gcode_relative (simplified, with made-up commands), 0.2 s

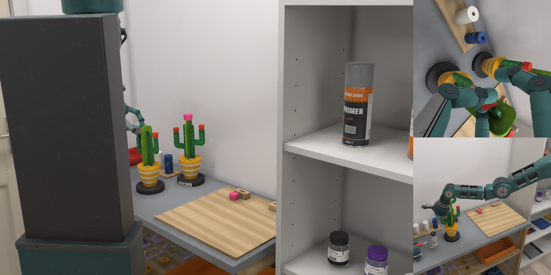R 716 114 220, 43 -52 -74, -19 -85 49, 31, tips 0 13 136, 24 14 152, -26 15 155. Base. Camera -955 -390 724, 94 14 -30, 13 -99 -3

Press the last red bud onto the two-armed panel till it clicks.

G91 G1 X0.0 Y0.0 Z0.0 A0.0 B0.0 C0.0 S22.0
M100 (thumb) 0.0 4.0 -1.3
